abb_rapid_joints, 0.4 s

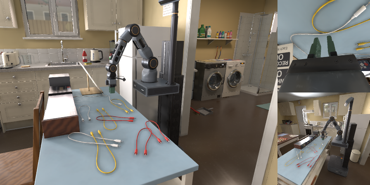R joints -9 27 125 -1 28 11, 422 59 84, 0 0 -100, 2 100 0, 22. Torso joints 527. Base. Camera 746 1391 472, -37 -89 -28, -92 38 1
MoveAbsJ [-9.4,27.5,124.6,-0.6,27.8,10.8], vmax, fine, tool0;
g_MoveTo 21.7;
Set_torso [527.5];
Set_base [0.0,0.0,0.0];

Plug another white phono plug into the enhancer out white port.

MoveAbsJ [-14.5,27.9,124.9,-0.5,27.3,-25.0], vmax, fine, tool0;
Set_base [-0.2,0.0,0.0];
